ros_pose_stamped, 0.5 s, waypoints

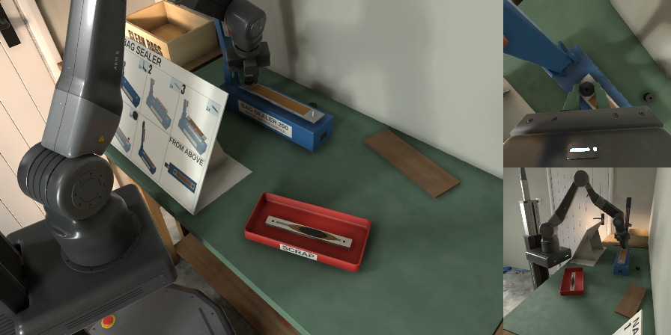R 571 284 103, 12 32 -94, 94 -34 0, 26. Base. Camera 144 -604 736, 29 64 -71, 87 -48 -7
pose: {position: {x: 0.5710, y: 0.2844, z: 0.1034}, orientation: {x: -0.806, y: -0.567, z: -0.142, w: 0.099}}
gripper: {position: 0.0263}
base: {forward: 0.0000, left: 0.0000, turn_left: 0.000}

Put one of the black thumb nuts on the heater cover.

pose: {position: {x: 0.5705, y: 0.2866, z: 0.1036}, orientation: {x: -0.950, y: -0.259, z: -0.167, w: 0.046}}
gripper: {position: 0.0204}
base: {forward: 0.0000, left: 0.0001, turn_left: 0.000}
